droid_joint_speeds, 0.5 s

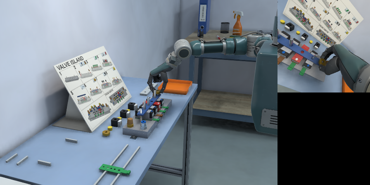R joints 74 76 -78 104 69 -53 27, 558 -340 96, 1 1 -100, 100 10 1, 21, tips 16 28 124, 24 64 125, 6 66 125, -10 40 63, -21 39 57. Torso joints 631. Base. Camera 52 859 556, 42 -84 -34, -89 -45 -1

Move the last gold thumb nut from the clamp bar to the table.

[-0.01, 0.00, 0.03, -0.11, 0.34, 0.07, -0.57, 0.93, -0.001, -0.002, 0.003, 0.000, -0.001, 0.003, 0.001, -0.003, 0.000, 0.000, 0.002, -0.010, 0.000, 0.002, -0.008, 0.000, 0.000, 0.000, 0.000]
